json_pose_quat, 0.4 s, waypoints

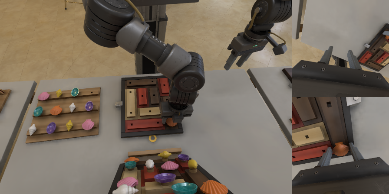R 555 -15 821, 0 0 -100, 7 100 0, 55. L 430 240 981, 0 0 -100, 17 -99 0, 47. Camera 790 -165 1393, -54 9 -84, 15 99 1
{"right": {"position": [0.555, -0.015, 0.821], "rotation": [0.002, -0.035, -0.999, -0.001], "gripper": 0.055}, "left": {"position": [0.430, 0.240, 0.981], "rotation": [0.001, 0.996, 0.086, 0.000], "gripper": 0.047}}

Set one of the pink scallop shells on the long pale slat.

{"right": {"position": [0.554, -0.015, 0.831]}}
